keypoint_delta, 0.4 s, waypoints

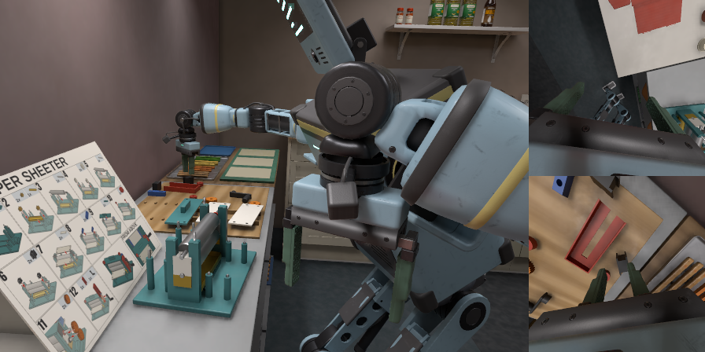R -293 399 1445, 1 100 -1, -66 1 75, 37. L 93 232 362, 0 100 0, -85 1 52, 110. Base. Camera 471, 1 27 96, 100 -3 0

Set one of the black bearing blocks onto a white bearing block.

R497503511498501501499500502 L500500500 B500500500
